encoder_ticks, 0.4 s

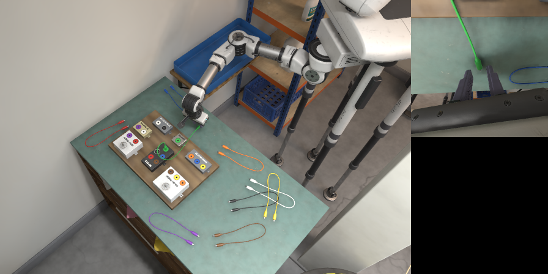R joints 44 88 -101 93 -92 94 2, 742 -23 40, -18 -18 -97, 73 -69 0, 28. Torso joints 682. Base. Camera 925 898 1385, -13 -53 -84, -98 20 2
2551,3048,904,3102,1002,3122,2075,28,682,0,0,2048

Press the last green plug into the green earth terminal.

2524,3051,892,3075,1008,3145,2069,28,682,0,0,2048
